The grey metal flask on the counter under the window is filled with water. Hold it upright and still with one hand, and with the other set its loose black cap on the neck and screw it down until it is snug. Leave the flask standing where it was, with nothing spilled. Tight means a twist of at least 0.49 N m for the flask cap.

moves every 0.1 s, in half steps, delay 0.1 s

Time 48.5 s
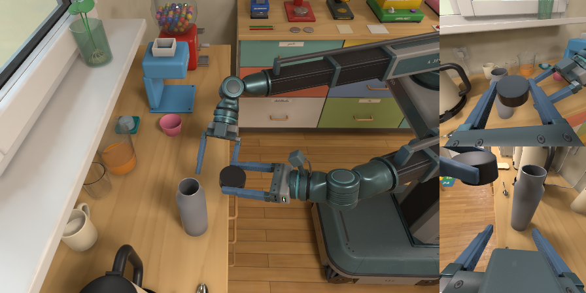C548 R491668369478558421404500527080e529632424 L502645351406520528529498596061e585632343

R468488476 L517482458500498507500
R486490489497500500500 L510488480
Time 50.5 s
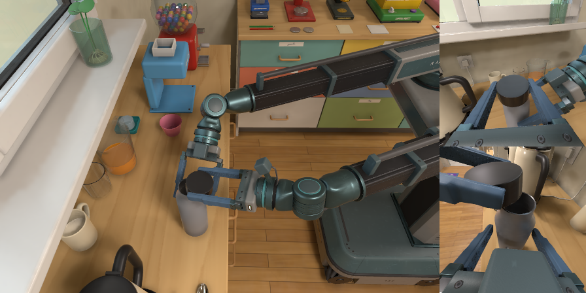C548 R480667350477555420404500527080e518632408 L481642348405516527528500596061e565632339

R498496489 L481496506
L492496504
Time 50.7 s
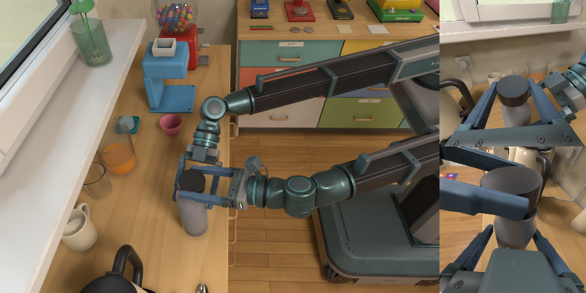C548 R479667348477555420404500527080e517632406 L477642349405516527528500596061e561632340

hold
R500496503500502500460
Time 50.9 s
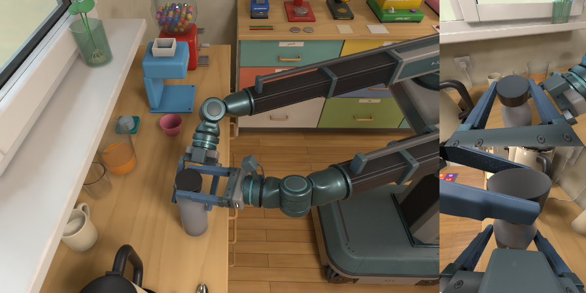C548 R479667347477555420404500527080e517632405 L475642349405516527528500596061e560632340

R500496503500502500460
R502496501500500500460
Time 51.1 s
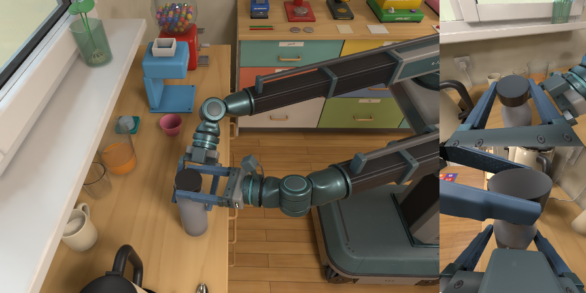C548 R479667347477555420404500528080e517632405 L475642349405516527527500596061e560632340

hold
R502494501499500502460
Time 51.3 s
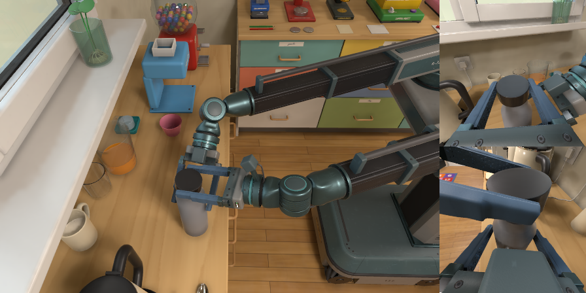C548 R479667347477555420404500528073e517632405 L475642349405516527528500596061e560632340

R503494500499500502490
R503496500500500500490
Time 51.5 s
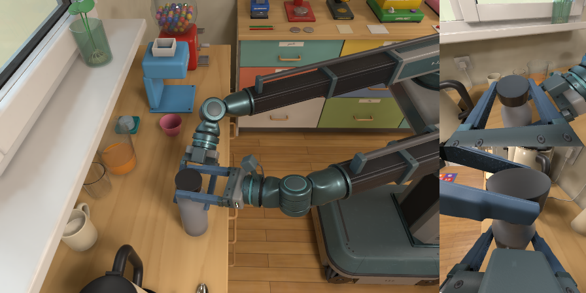C548 R479667348477555420404500528069e517632405 L475642349405516527528500596061e560632340

R502496501500500500490
hold
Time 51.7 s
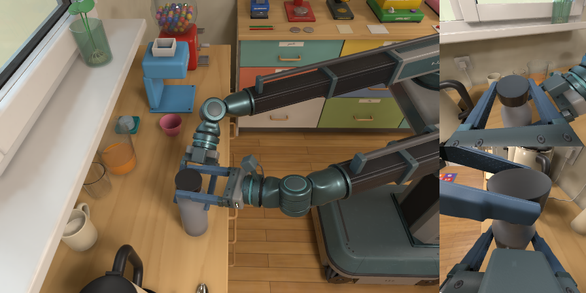C548 R479667347477555420404500528069e517632405 L475642349405516527528500596061e560632340

hold
hold
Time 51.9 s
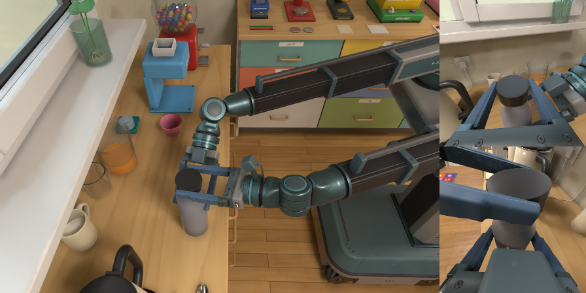C548 R479667347477555420404500528069e517632405 L475642349405516527528500596061e560632340

hold
hold
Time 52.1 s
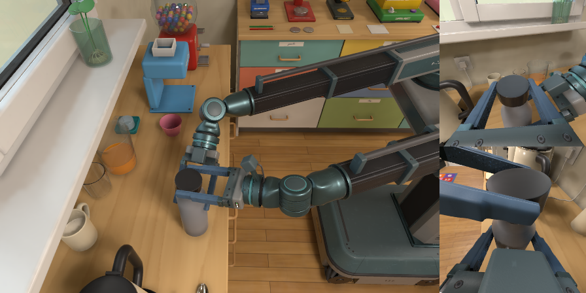C548 R479667347477555420404500528069e517632405 L475642349405516527528500596061e560632340

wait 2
L503494502
hold
L502496504
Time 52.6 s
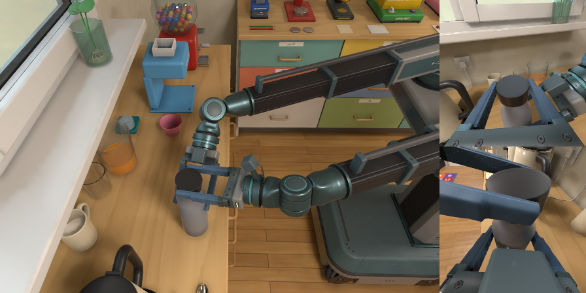C548 R479667347477555420404500528069e517632405 L476642349405516527528500596061e560632340

hold
hold
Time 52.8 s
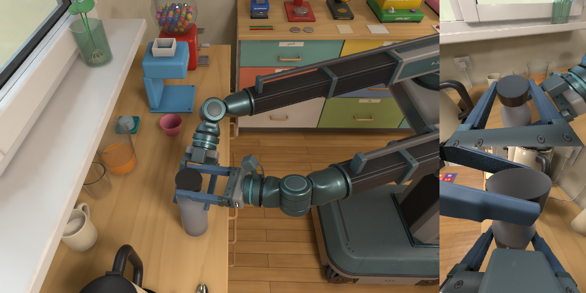C548 R479667347477555420404500528069e517632405 L476642349405516527528500596061e560632340

L502498501498498499500
L503504502498498496500
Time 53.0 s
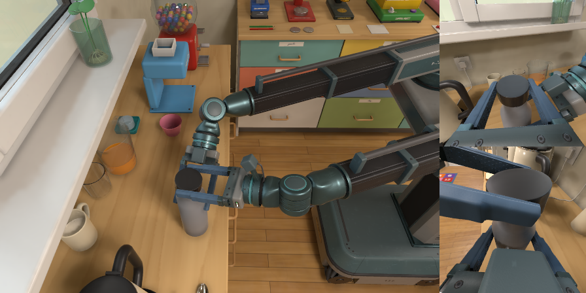C548 R479667347477555420404500528069e517632405 L475642349405516527527500596061e560632341

L503506502498500496500
L500506503499500494500
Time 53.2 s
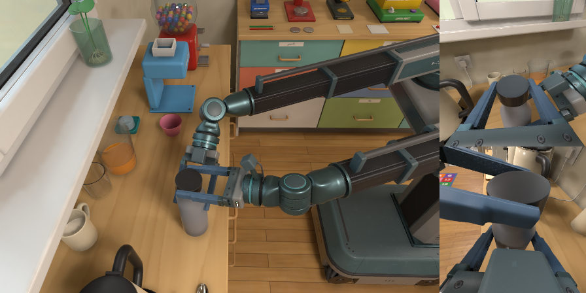C548 R479667347477555420404500528069e517632405 L476643349405517526527500596061e560632341

L498506503499500494500
L498508503498500496500
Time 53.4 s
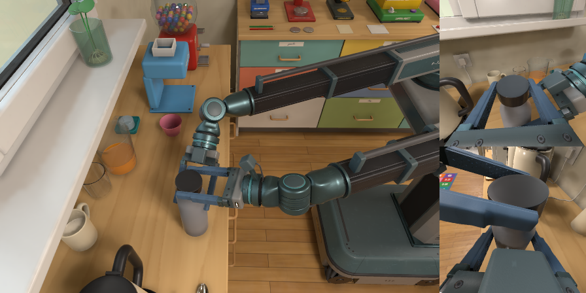C548 R479667347477555420404500528069e517632405 L475644349405519526527500596061e560632341

L500508503498500496500
L502508501499500494500
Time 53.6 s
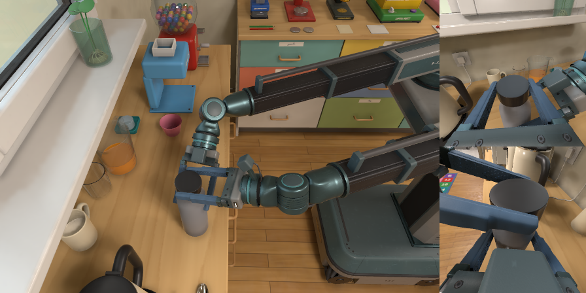C548 R478667347477555420404500528069e517632405 L475646350406521526527500596061e559632341

L502508501499500494500
L502508501496500495500
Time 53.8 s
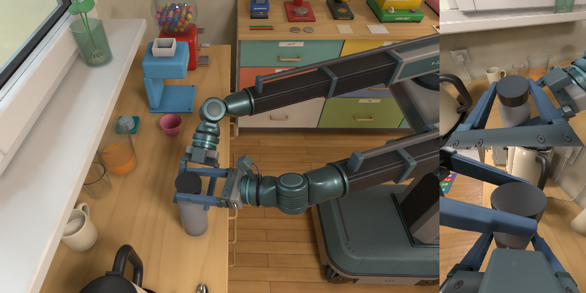C548 R479667347477555420404500528069e517632405 L475647350406523526527500596061e559632341

L502508501496500495500
L502506501498500496500
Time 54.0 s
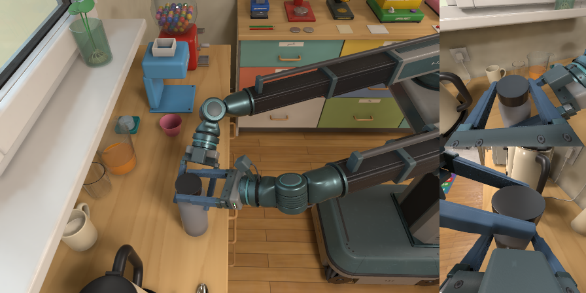C548 R479667347477555420404500528069e517632405 L475648350407525526527501596061e558632341

L502504501501500496500
L502504501500500497500
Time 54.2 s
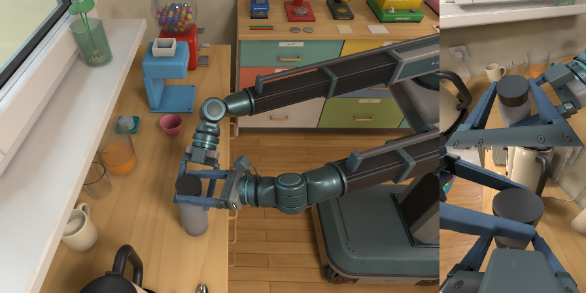C548 R478667347477555420404500528068e517632405 L475649350407527526527500596061e558632341

hold
R502494501500500500500 L502496501500500500500
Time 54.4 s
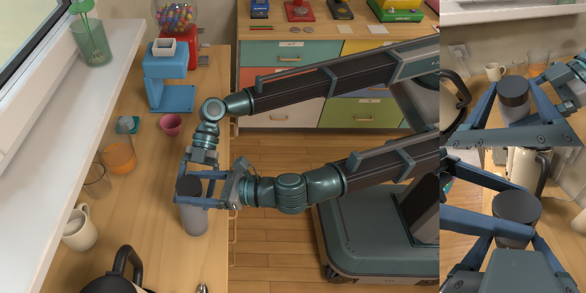C548 R478667348477555420404501528068e517632405 L475650350407527526527500596061e558632341

hold
hold
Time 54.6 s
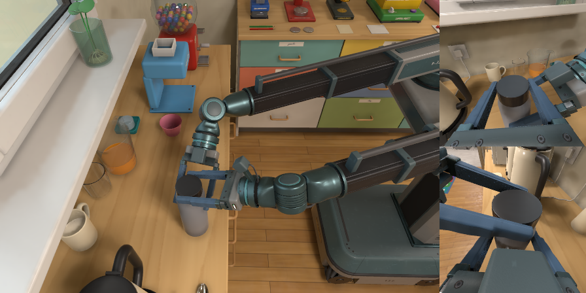C548 R478667347477555420404501528068e517632405 L475650350407527526527500596061e558632341

hold
hold
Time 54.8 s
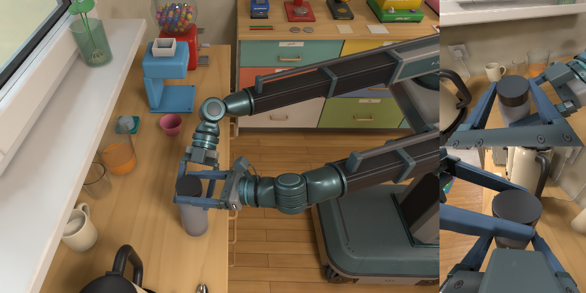C548 R478667347477555420404501528068e517632405 L475650350407527526527500596061e558632341

hold
L502496504499520502500
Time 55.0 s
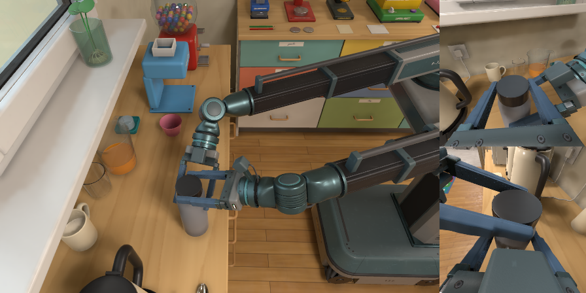C548 R478667347477555420404501528068e517632405 L475650350407527526527500596061e558632341

L502496507499540502500
L504496505499548502500
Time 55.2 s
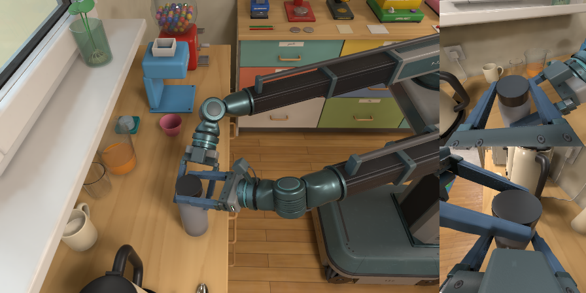C548 R478667347477555420404501528068e517632405 L475650350410527534535500594061e557632339

L504496505499548502500
L504496505499548502500
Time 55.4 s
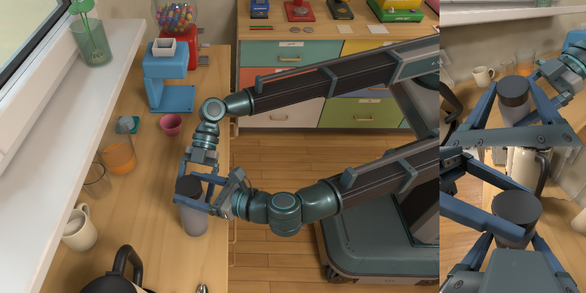C548 R478667347477555420404501528068e517632405 L475650350417528549551500586061e553632331

L504496505499548502500
L505496504499548502500
